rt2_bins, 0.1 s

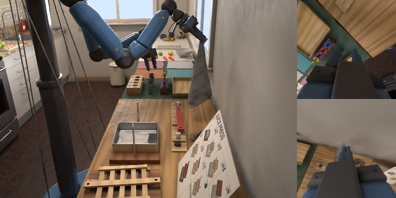R 673 -157 460, 74 -9 -67, 14 -95 28, 2. L 472 219 214, 17 -3 -98, -92 -35 -15, 39. Base. Camera 232 -1426 709, 12 91 -40, 99 -14 -3

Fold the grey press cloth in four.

0 128 128 128 128 128 128 254 128 128 128 128 128 128 148 128 128 128
